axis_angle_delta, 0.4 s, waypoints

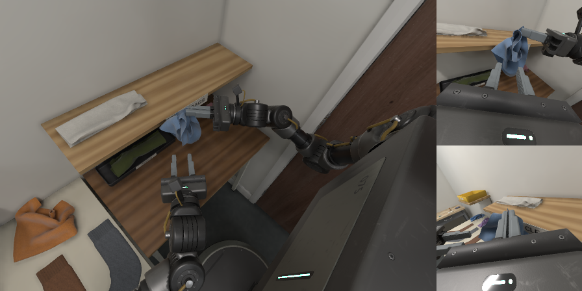R 542 -135 399, 71 70 0, 70 -71 0, 2. L 454 -24 349, 77 -62 -14, -62 -78 0, 32. Camera 224 172 868, 30 -49 -82, -73 -67 13

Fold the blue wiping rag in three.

right position: 0.0 0.1 0.0; gripper: 0.0
left position: 0.5 -0.5 0.4; rotation: -0.39 -0.42 0.82 0.7
